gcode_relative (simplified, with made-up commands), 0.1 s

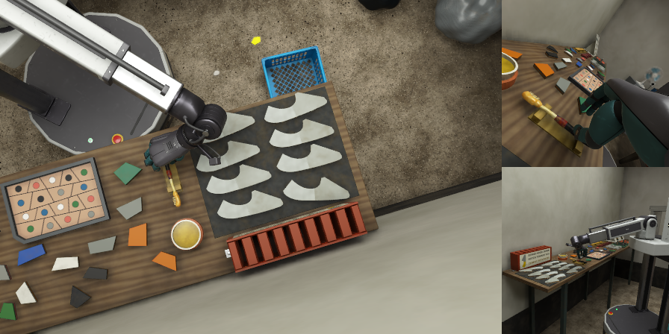R 539 -175 869, -14 -25 -96, -64 -72 28, 28, tips 15 26 122, 21 69 123, 4 69 122, -12 70 120, -28 72 108. Base. Camera 810 -178 2144, -4 8 -100, 90 44 0

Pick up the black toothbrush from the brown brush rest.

G91 G1 X0.9 Y-0.3 Z-4.9 A0.0 B0.0 C0.0 S28.1
